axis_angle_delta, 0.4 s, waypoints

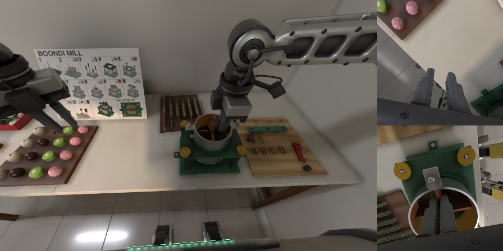R 352 -117 1017, 0 0 -100, -100 2 0, 4. L 341 290 1061, 1 0 -100, 57 -82 0, 20. Base. Camera 118 -4 1295, 66 -4 -75, -6 -100 0

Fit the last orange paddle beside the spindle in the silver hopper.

right position: 0.0 0.1 -0.5; gripper: 0.0
left position: 0.0 0.0 0.0
base: 0.0 0.0 0.0
